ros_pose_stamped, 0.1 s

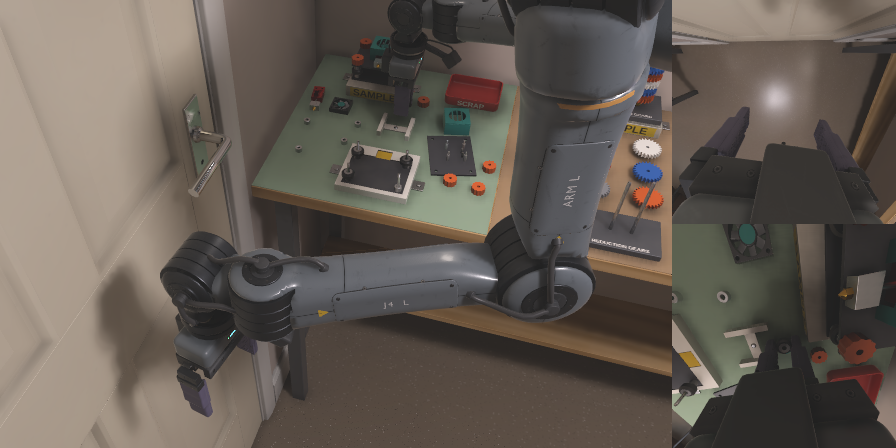R 387 -317 27, 0 0 -100, 19 -98 0, 22. L 330 380 71, 0 0 -100, 0 -100 0, 94. Base. Camera -23 729 852, 33 -61 -72, -88 -47 0
right_pose: {position: {x: 0.3872, y: -0.3168, z: 0.0265}, orientation: {x: 0.995, y: 0.097, z: 0.002, w: 0.001}}
right_gripper: {position: 0.0222}
left_pose: {position: {x: 0.3303, y: 0.3799, z: 0.0705}, orientation: {x: 1.000, y: 0.000, z: 0.000, w: 0.000}}
left_gripper: {position: 0.0940}
base: {forward: 0.0000, left: 0.0000, turn_left: 0.000}

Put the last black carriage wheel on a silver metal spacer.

right_pose: {position: {x: 0.3800, y: -0.2982, z: 0.0519}, orientation: {x: 0.997, y: 0.076, z: 0.002, w: 0.001}}
right_gripper: {position: 0.0116}
left_pose: {position: {x: 0.3302, y: 0.3799, z: 0.0705}, orientation: {x: 1.000, y: 0.000, z: 0.000, w: 0.000}}
